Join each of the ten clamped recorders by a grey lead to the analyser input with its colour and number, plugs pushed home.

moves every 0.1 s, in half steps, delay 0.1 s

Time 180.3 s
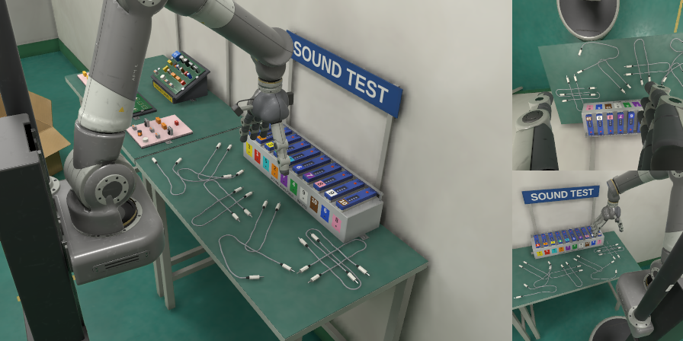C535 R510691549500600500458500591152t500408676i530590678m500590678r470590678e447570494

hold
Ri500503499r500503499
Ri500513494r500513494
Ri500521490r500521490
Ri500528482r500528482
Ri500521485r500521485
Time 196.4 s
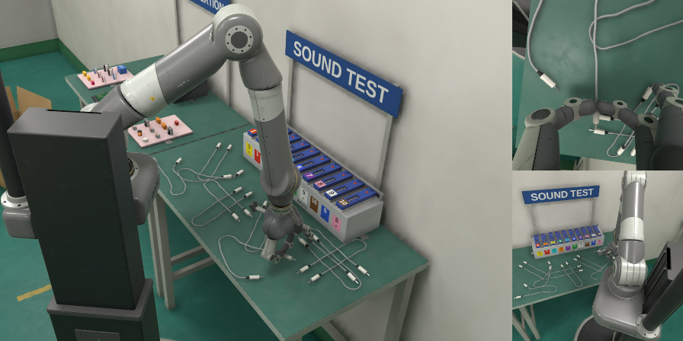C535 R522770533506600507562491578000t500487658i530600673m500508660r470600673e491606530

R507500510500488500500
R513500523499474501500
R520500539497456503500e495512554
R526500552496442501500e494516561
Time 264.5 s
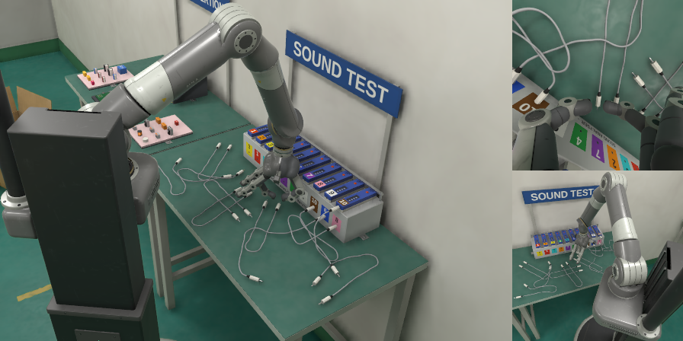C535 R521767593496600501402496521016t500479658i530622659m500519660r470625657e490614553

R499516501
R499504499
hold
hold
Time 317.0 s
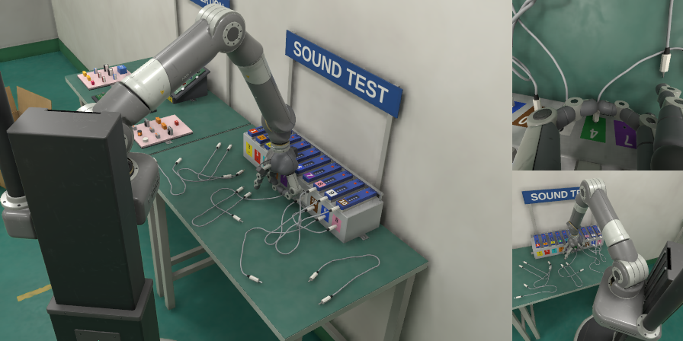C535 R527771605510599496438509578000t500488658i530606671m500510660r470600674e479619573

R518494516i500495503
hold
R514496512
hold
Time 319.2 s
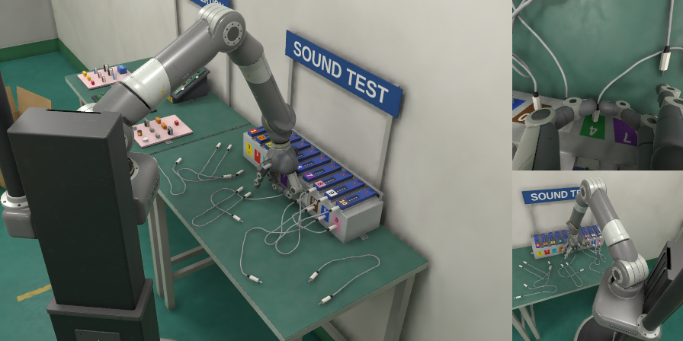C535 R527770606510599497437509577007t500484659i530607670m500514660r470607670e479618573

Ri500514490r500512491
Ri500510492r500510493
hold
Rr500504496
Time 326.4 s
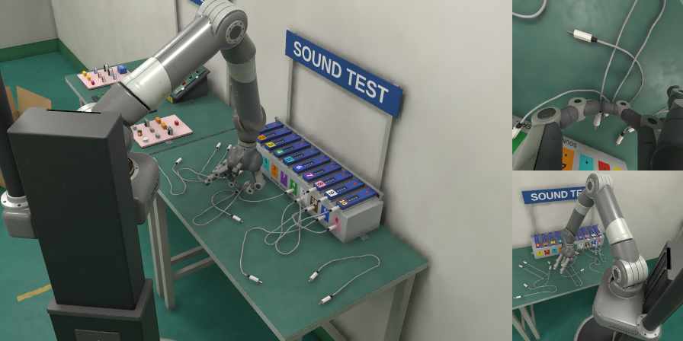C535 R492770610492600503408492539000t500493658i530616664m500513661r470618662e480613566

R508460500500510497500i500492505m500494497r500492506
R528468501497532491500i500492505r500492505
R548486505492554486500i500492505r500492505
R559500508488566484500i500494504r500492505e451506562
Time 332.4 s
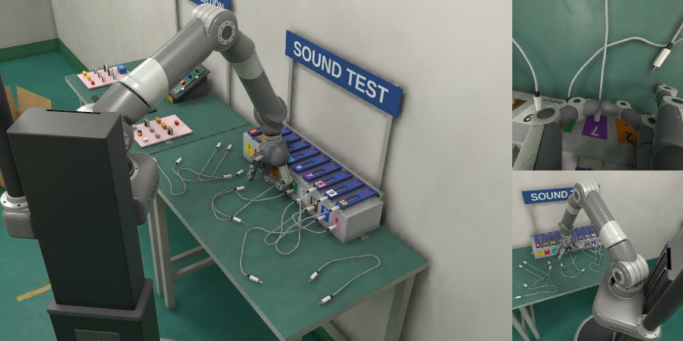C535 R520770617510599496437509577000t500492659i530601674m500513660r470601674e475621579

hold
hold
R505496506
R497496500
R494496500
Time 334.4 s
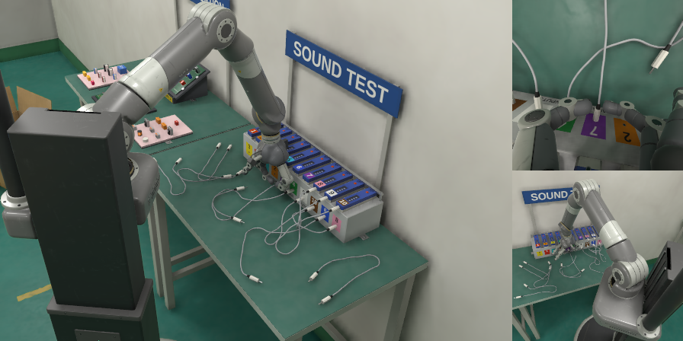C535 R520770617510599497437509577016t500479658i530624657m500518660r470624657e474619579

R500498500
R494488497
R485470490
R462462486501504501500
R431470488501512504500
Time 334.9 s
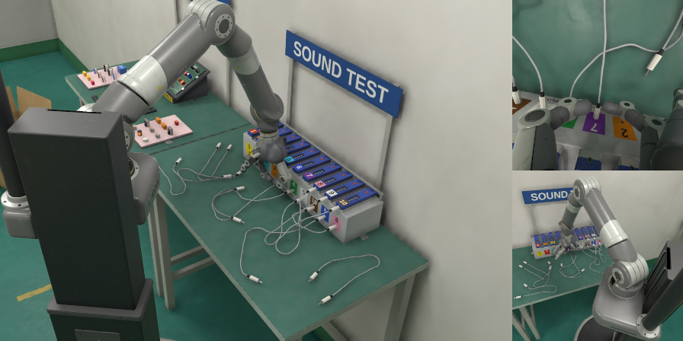C535 R516764615510599498438508578016t500479658i530624657m500518660r470624657e471613577

R405486501503520509500
R392500522505530512500
R397512530508534512500
R414518528508530512500
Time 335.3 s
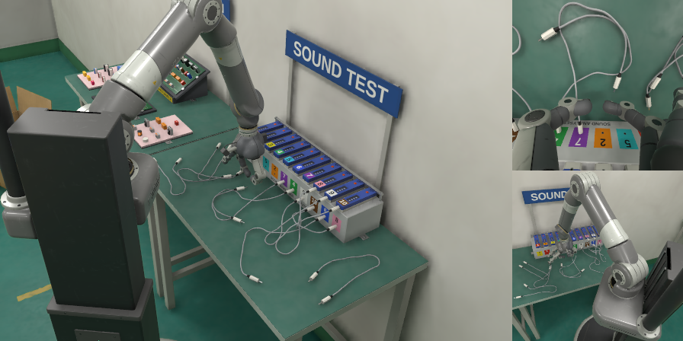C535 R493764619503600501455501589016t500479658i530624657m500518660r470624657e463608580

R441522519505520509500
R469528510503510506500
R487524504
hold
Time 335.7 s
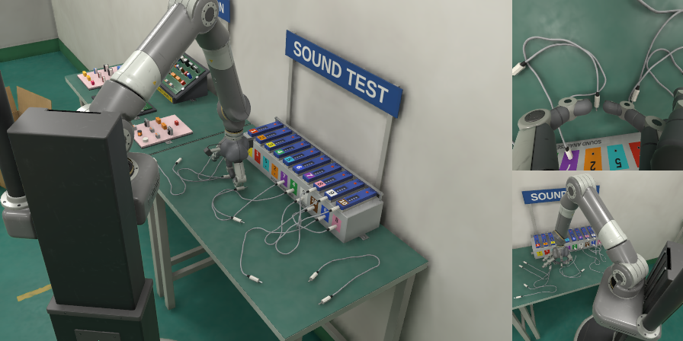C535 R485769622499600503464497593016t500479658i530624657m500519660r470624657e463611583

hold
R500500500
hold
hold
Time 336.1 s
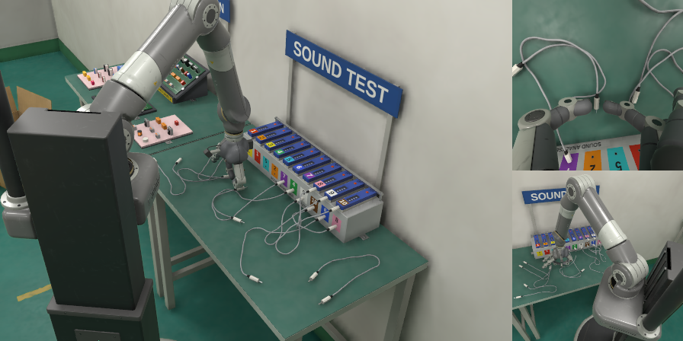C535 R485769622499600503464497593016t500479658i530624657m500519660r470624657e463611583

hold
R513514505
R524530511
R524538511
R517536509
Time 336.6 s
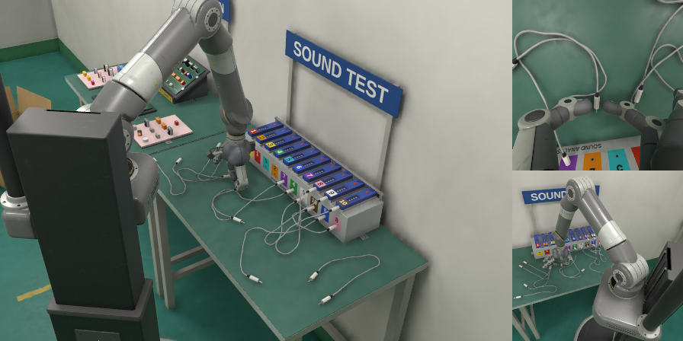C535 R488774624499600503464497593016t500479658i530624657m500519660r470624657e466617584

R508528503
R500520500
R486512494
R474504489
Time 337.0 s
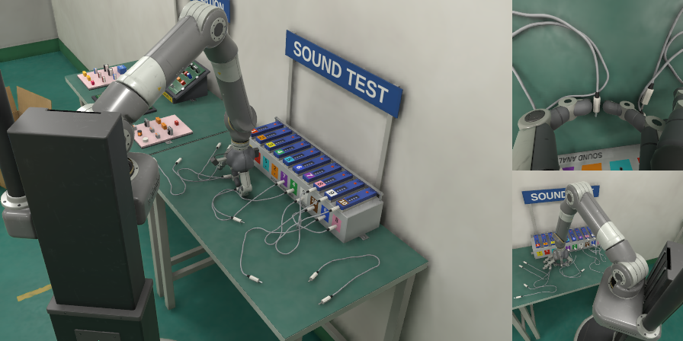C535 R489780624499600503464497593016t500479658i530624657m500519660r470624657e467621586

R469500488
R474500489
R490500495
R506500503
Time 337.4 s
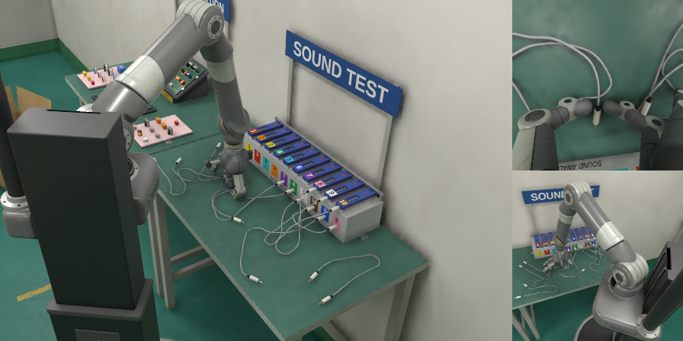C535 R483780622499600503464497593016t500479658i530624657m500519660r470624657e465619587

R510502505t500505500m500496500
R504502502t500506500m500495500
Rm500495500
Rt500504500m500495500
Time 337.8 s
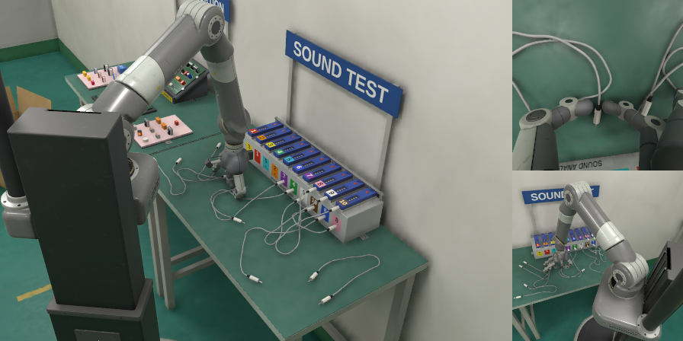C535 R485780622499600503464497593009t500483658i530624657m500515660r470624657e466620586

Rt500503500m500495500
Rt500503500m500495500
Rt500504500m500495500
Rt500499500m500499500
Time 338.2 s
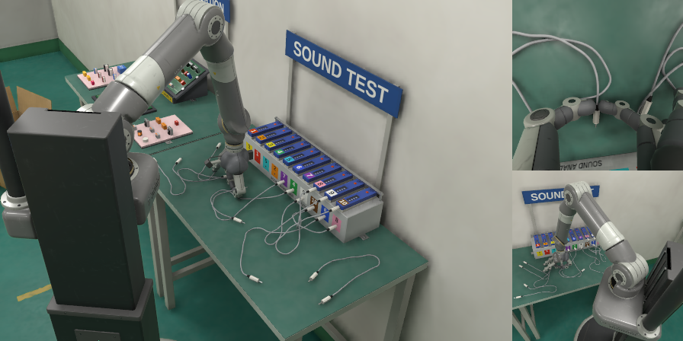C535 R485780622499600503464497593002t500485658i530624657m500510661r470624657e466620586

Rt500502499i500498502m500496498r500498501
Rt500503498i500493506m500494496r500494505
R500500500r500493506
R500496500i500492506r500492506
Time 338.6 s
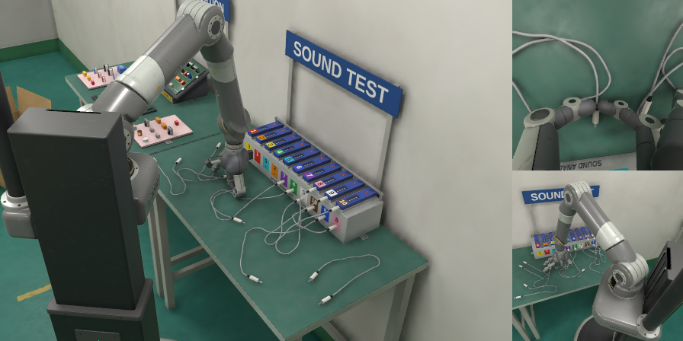C535 R485780622499600503464497593000t500486658i530621660m500509660r470621660e466620586

R500490500i500492506r500492506
R500484500i500492506m500495498r500492506
R500478500i500492505r500492505
R500470500i500492505r500492505
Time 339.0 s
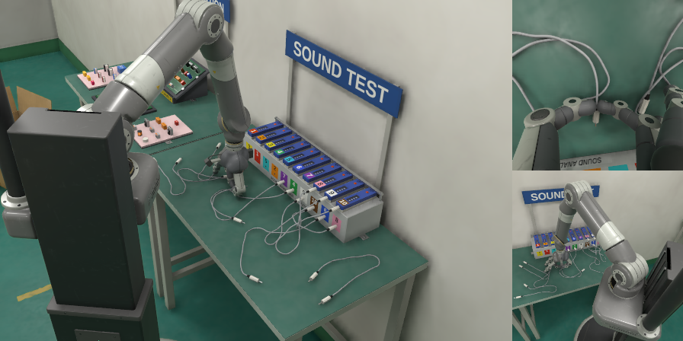C535 R485777623499600503464497593000t500486658i530612667m500509660r470612667e465617585

R499466499i500492505r500493504
R500470500i500492504r500493504
R500480500
R500490500
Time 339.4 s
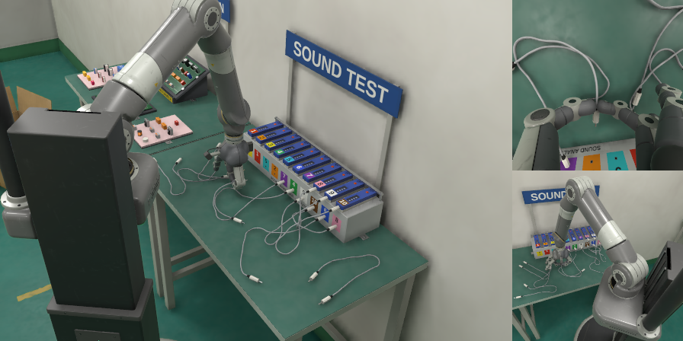C535 R485771622499600503464497593000t500486658i530602672m500509660r470603672e464612583

R500496500
hold
hold
R507480493
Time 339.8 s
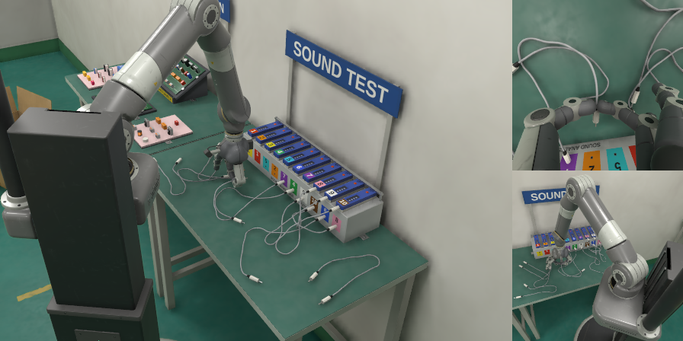C535 R485770622499600503464497593000t500486658i530600673m500509660r470601673e463612583

R518458484499496499500
R542452463497492497500
R566458442494490497500
R579462432493488498500e523474457
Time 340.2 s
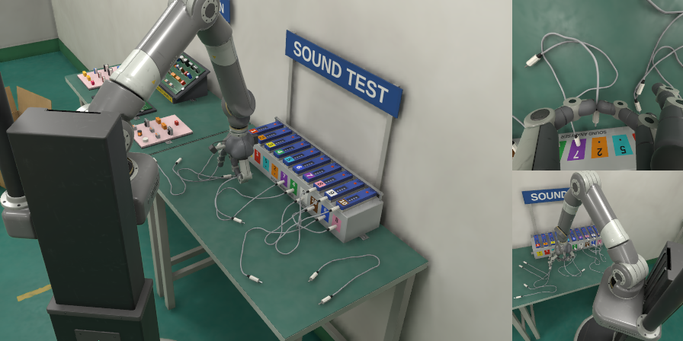C535 R493761614501600501459499591000t500486658i530600673m500509660r470601673e465605575

R579460432493488498500
R575460433493488496500
R575460433493488496500
R577462433493488496500
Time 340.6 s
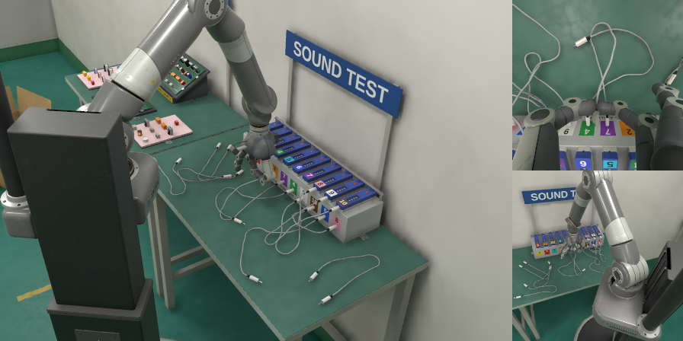C535 R510752599503600497451505587000t500486658i530600673m500509660r470601673e469599565

R579470438493488496500
R567500460494492497500
R556528486496494498500
R542532507
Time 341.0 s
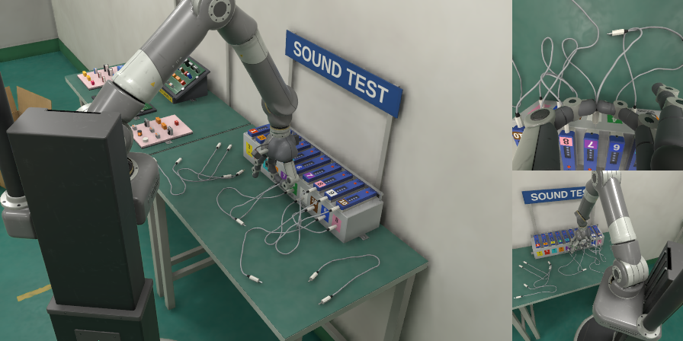C535 R525751590505600493445509583000t500486658i530600673m500509660r470601673e475602560

R531518515t500502499i500502500m500497498r500501499
R514504512i500505498m500497499r500504498
R503500503i500506497r500506497
R500498500501500499500i500506497r500507496
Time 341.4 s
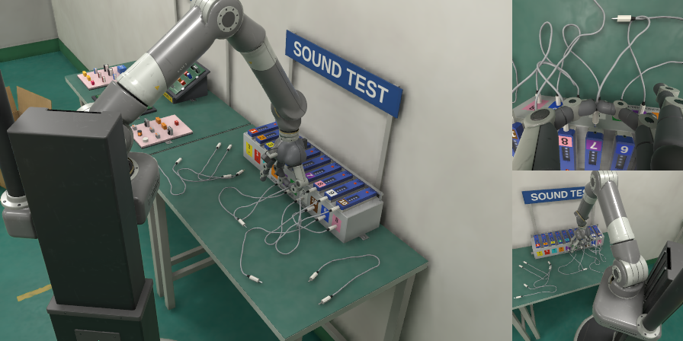C535 R530753592505600493444509583000t500486658i530604672m500509660r470604672e478605562

Ri500505497r500505497
hold
hold
R503498506
R508498509i500502499r500501499
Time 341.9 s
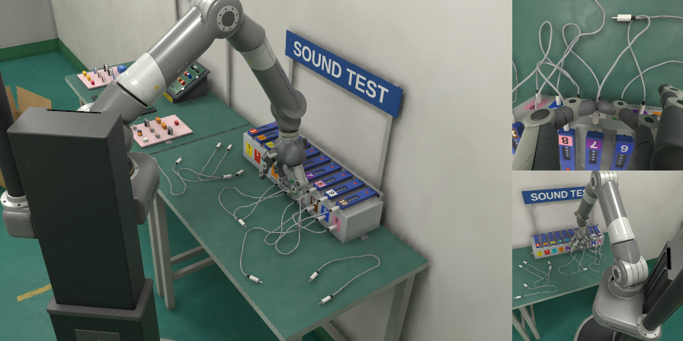C535 R530753592506600493444509583000t500486658i530609669m500509660r470609669e478605562

R507500507
R506502503
R506502503
R506502503
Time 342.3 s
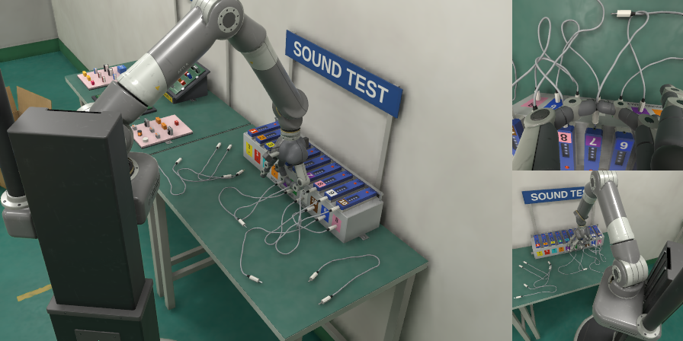C535 R531753593506600493444509583000t500486658i530611668m500509660r470610668e478606562

R506502503500498500500
R506502503
R504500502500498500500
hold
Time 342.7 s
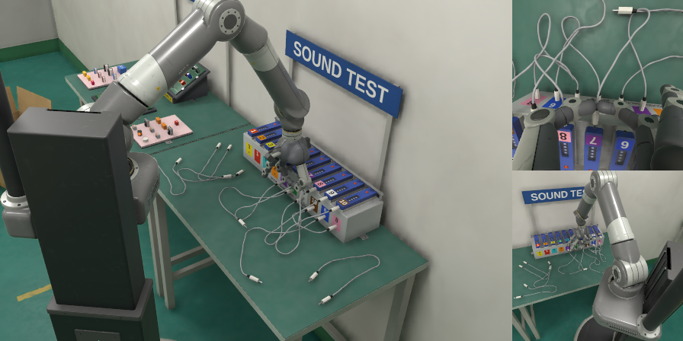C535 R532754594506600493444509582000t500486658i530611668m500509660r470610668e479607562

hold
Rt500503499i500499500m500496498
R503498503i500498501r500498501
R503494503501498499500t500503498i500496502m500495497r500496503
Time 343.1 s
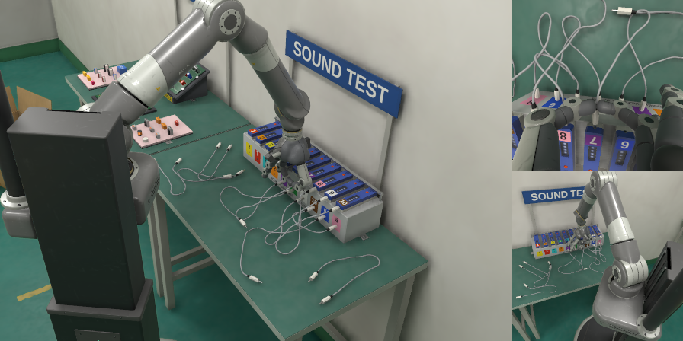C535 R532754594506600493443509582000t500486658i530609668m500509660r470609668e479607562

R506490503503494497500t500503498i500494504r500494504
R506490503503494494500i500493504r500494504
R507494504503494494500i500494503r500495503
R508496506504492496500i500496502
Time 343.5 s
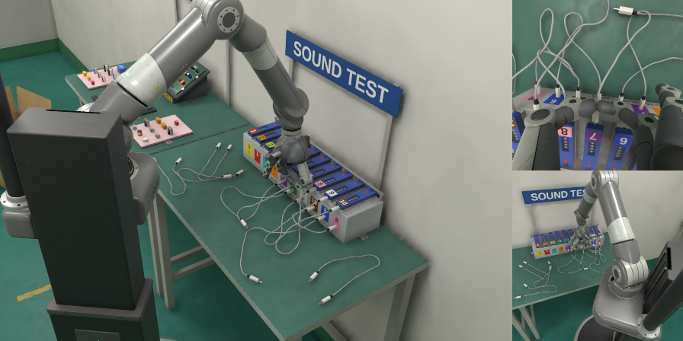C535 R533752594509600495440509580000t500486658i530603672m500509660r470603672e478605561

R510496507503492497500
R512496510501494499500
R511498512i500499501r500498501
R514496512501498499500
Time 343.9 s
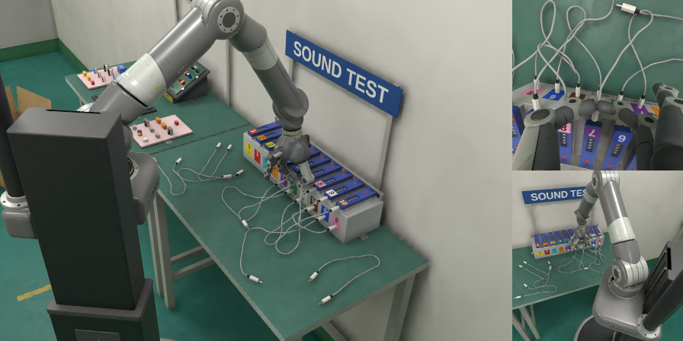C535 R534752594510599497437509577000t500486658i530601673m500508660r470602673e479605560

R516494515
R516496515
R519496515
hold
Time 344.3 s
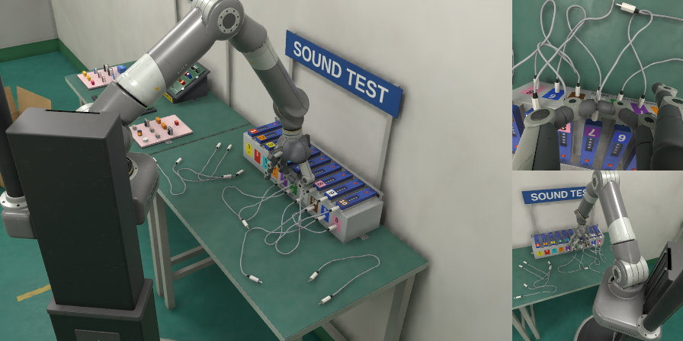C535 R534752595509599497437509577000t500486658i530600674m500509660r470601674e479606560

hold
R518494516
R519494518
hold
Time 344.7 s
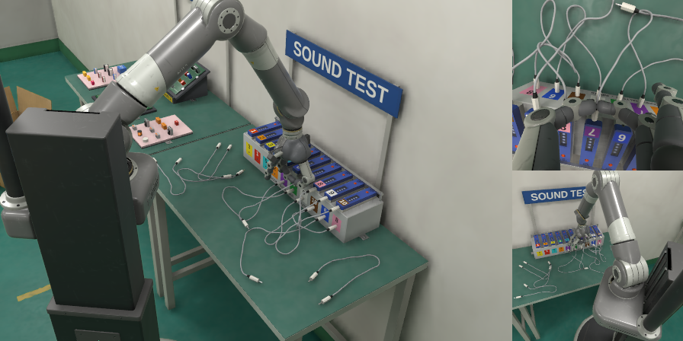C535 R534752595509600497437509577000t500486658i530600674m500509660r470601674e479606560

hold
hold
R523494519
R528494521
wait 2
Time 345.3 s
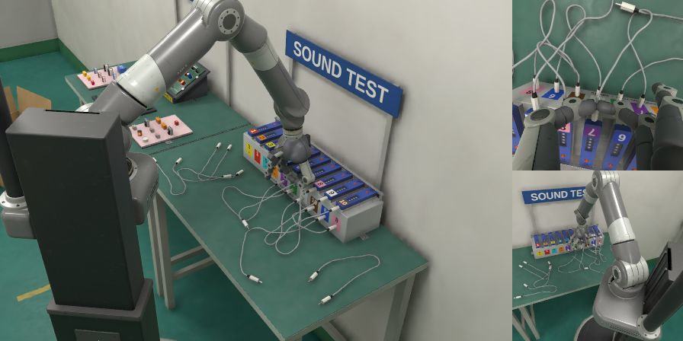C535 R535752595509600497437508577001t500485659i530600674m500509660r470601674e480607561

hold
hold
R508490509
R499490501
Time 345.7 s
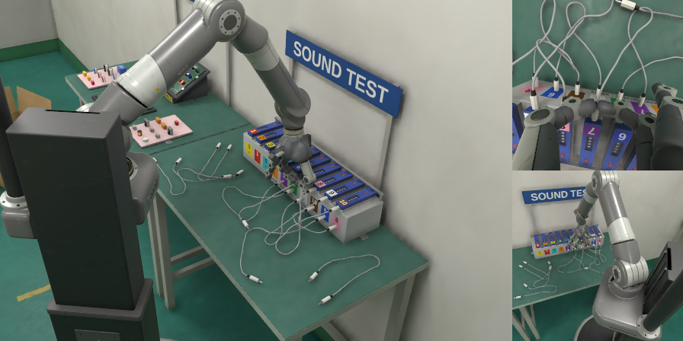C535 R535752595509600497437508577001t500485659i530600674m500509660r470601674e479606561

R496492498
hold
hold
R497498500
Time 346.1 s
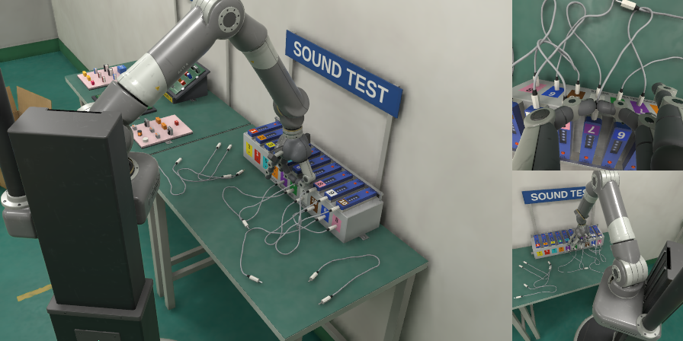C535 R535751595510599497437509577001t500485659i530600674m500509660r470601674e479605560

hold
hold
Rt500503499m500497499
Rt500501500m500499500
Rt500498500m500502500
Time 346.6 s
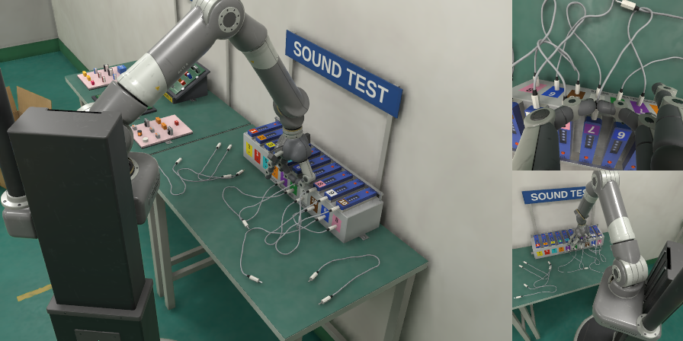C535 R535751595510599497437509577001t500485660i530600674m500509661r470601674e479605560

Rt500497500m500503500
Rt500495500m500505500
Rt500493499i500507496m500509500r500507496
Rt500496499i500515490r500515490
